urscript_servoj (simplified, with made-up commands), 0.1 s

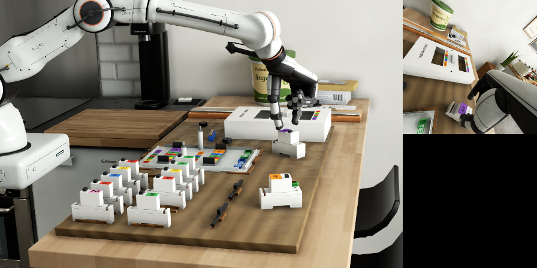R joints -6 52 51 16 67 -84, 824 198 114, 0 0 -100, 54 84 0, 27, tips 21 33 177, 22 100 178, 9 62 106, -14 57 94, -30 55 85. Torso joints 582. Base. Camera 1034 -1577 544, -24 94 -25, 97 24 -4
servoj([-0.1044, 0.9133, 0.8877, 0.2751, 1.1616, -1.4578])
rq_move(205)
set_thumb([0.021, 0.033, 0.177])
set_index([0.022, 0.100, 0.178])
set_middle([0.009, 0.062, 0.106])
set_ring([-0.014, 0.057, 0.094])
set_little([-0.030, 0.055, 0.085])
set_torso([0.582])
set_base([0.000, 0.000, 0.0000])

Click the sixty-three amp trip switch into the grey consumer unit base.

servoj([-0.0962, 0.9371, 0.8810, 0.2922, 1.1489, -1.4749])
set_index([0.021, 0.100, 0.178])
set_middle([0.008, 0.062, 0.105])
